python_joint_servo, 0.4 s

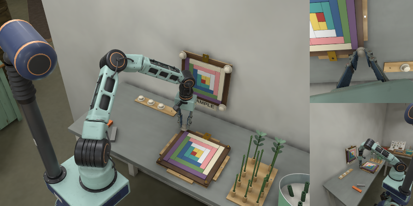R joints -36 56 -56 93 52 61 122, 566 -3 57, -1 0 -100, -38 92 1, 28. Torso joints 380. Base. Camera -365 -722 1205, 54 53 -65, 68 -73 -3
arm.servo_j([-0.625, 0.974, -0.971, 1.620, 0.902, 1.063, 2.130])
arm.gripper.move(0.028)
torso.move(0.380)
base.move(0.000, 0.000, 0.000)

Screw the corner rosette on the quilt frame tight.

arm.servo_j([-0.526, 0.874, -0.789, 1.618, 0.725, 0.974, 1.262])
arm.gripper.move(0.038)
